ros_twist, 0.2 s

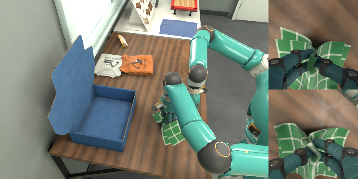R 442 -15 80, -1 2 -100, -60 80 2, 0, tips 0 -5 141, 12 7 144, -12 7 144. L 536 41 77, -2 1 -100, 59 -81 -2, 0, tips 0 6 141, 12 -8 144, -12 -6 144. Base. Camera 594 598 825, 11 -69 -72, -98 -17 1

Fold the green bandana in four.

right_twist: {linear: {x: -0.022, y: -0.006, z: 0.076}, angular: {x: 0.00, y: -0.01, z: 0.40}}
right_gripper: {position: 0.000}
right_thumb: {thumb_x: 0.000, thumb_y: 0.000, thumb_z: 0.000}
right_index: {index_x: 0.000, index_y: -0.005, index_z: -0.003}
right_middle: {middle_x: 0.000, middle_y: -0.005, middle_z: -0.002}
left_twist: {linear: {x: -0.056, y: 0.038, z: 0.078}, angular: {x: 0.00, y: 0.01, z: 0.41}}
left_gripper: {position: 0.000}
left_thumb: {thumb_x: 0.000, thumb_y: 0.000, thumb_z: 0.000}
left_index: {index_x: 0.000, index_y: 0.000, index_z: 0.000}
left_middle: {middle_x: 0.000, middle_y: 0.000, middle_z: 0.000}
cmd_vel: {linear: {x: 0.000, y: 0.000}, angular: {z: 0.00}}
